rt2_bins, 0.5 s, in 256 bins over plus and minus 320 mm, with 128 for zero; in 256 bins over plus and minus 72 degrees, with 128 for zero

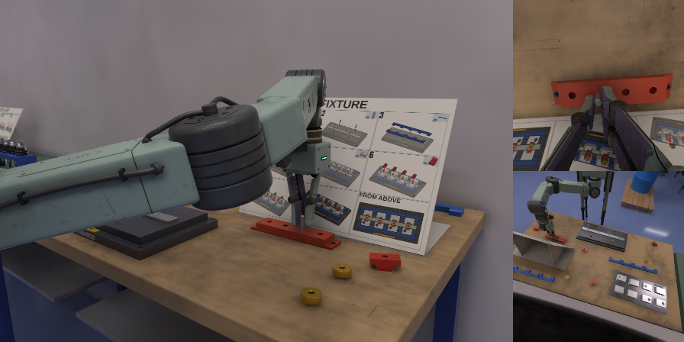R 743 -277 904, 0 0 -100, 26 97 0, 9. Base. Camera 32 -540 1164, 87 45 -22, 46 -89 -2

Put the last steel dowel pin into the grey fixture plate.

0 128 128 146 128 128 128 255 128 128 128
